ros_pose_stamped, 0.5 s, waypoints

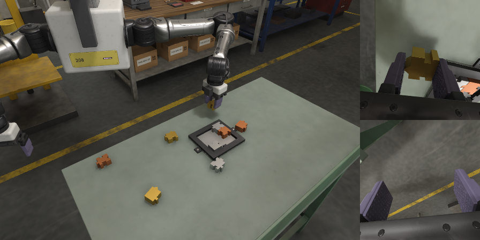R 528 -240 99, 0 0 -100, 0 -100 0, 94. L 323 502 66, 0 0 -100, 84 54 0, 42. Base. Camera 1139 226 690, -75 12 -65, 16 99 0
right_pose: {position: {x: 0.5284, y: -0.2397, z: 0.0987}, orientation: {x: 1.000, y: 0.000, z: 0.000, w: 0.000}}
right_gripper: {position: 0.0940}
left_pose: {position: {x: 0.3225, y: 0.5019, z: 0.0664}, orientation: {x: -0.479, y: -0.878, z: 0.000, w: 0.001}}
left_gripper: {position: 0.0421}
base: {forward: 0.0000, left: 0.0000, turn_left: 0.000}

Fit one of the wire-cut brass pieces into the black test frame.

right_pose: {position: {x: 0.5290, y: -0.2396, z: 0.0989}, orientation: {x: 1.000, y: 0.000, z: 0.000, w: 0.000}}
left_pose: {position: {x: 0.3560, y: 0.4923, z: 0.0746}, orientation: {x: -0.771, y: -0.637, z: 0.000, w: 0.001}}
left_gripper: {position: 0.0323}
